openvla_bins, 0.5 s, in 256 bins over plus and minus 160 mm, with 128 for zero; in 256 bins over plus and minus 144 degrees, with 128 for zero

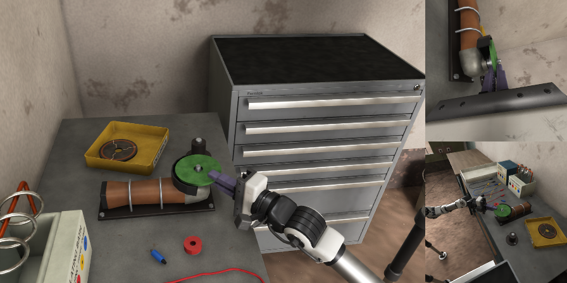R 3 81 800, -78 -38 49, 3 -81 -58, 5. Base. Camera 625, 4 -81 -58

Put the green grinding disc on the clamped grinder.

127 130 130 128 128 128 65 128 128 128
